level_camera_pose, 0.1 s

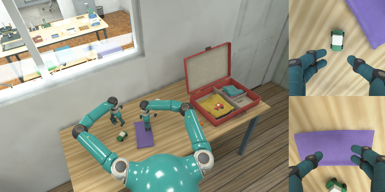R -85 1223 1000, 0 100 1, 14 1 -99, 55, tips 0 -37 146, 12 36 146, -12 35 147. L -300 1158 984, 0 100 0, 85 0 -53, 40, tips 0 29 145, 12 -28 147, -12 -28 147. Base. Camera 1334, -6 67 74, 100 9 0
R479806500500600501514501401055t500500500i500500500m500500500 L425789496500600500585500447040t500500500i500500500m500500500 B500500500

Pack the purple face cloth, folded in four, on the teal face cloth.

R475813500500600501514501401056 L425789496500600500585500447041
